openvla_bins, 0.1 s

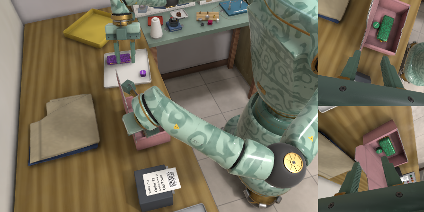R -115 -162 960, 4 90 44, 100 -2 -4, 40. L -46 52 774, -16 23 96, 91 -33 23, 40. Base. Camera 824, -6 -64 -77

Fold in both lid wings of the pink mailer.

119 132 127 126 119 117 93 123 129 129 125 134 132 93 128 128 128
